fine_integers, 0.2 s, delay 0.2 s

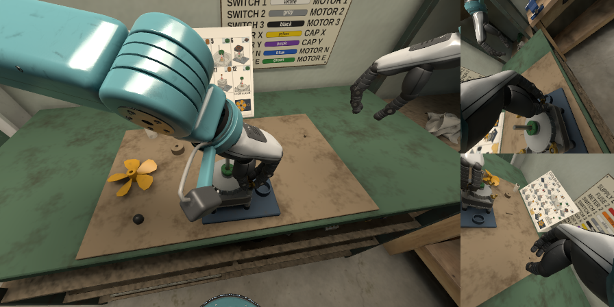R 499 -288 202, 0 0 -100, 71 71 0, 24, tips 15 28 125, 23 66 126, 6 67 126. L 368 -35 137, 4 7 -100, -42 91 4, 3, tips 16 -38 125, 25 -56 126, 6 -56 126. Base. Head 0 48. Camera 200 0 399, 67 0 -74, 0 -100 0
49906,-28806,20207,11968,29014,-18,2381,1489,2757,12483,2335,6615,12571,608,6660,12569,36847,-3525,13729,-6659,30142,852,312,1641,-3784,12500,2460,-5574,12637,596,-5619,12592,0,0,0,2,8385

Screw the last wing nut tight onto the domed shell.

49903,-28819,20198,11968,29014,-12,2378,1497,2747,12485,2341,6633,12575,605,6666,12566,36833,-3561,13877,-6623,29933,1078,0,1745,-4665,12255,2306,-4973,12410,572,-5281,12458,-8,2,1,8,8384
